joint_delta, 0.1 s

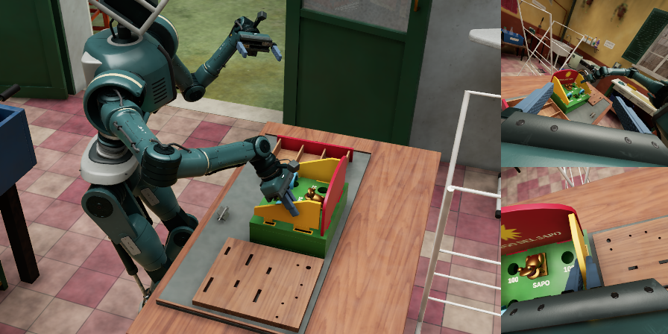R joints 92 60 -107 109 -128 64 76, 536 -315 952, 53 -15 -84, -27 -96 1, 7. L joints 16 28 23 119 -73 85 -24, 411 221 1160, 34 -94 -7, -91 -35 23, 110. Torso joints 429. Base. Camera 523 -1678 2034, -7 82 -57, 100 8 0

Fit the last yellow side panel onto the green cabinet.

R500499500500499501502493
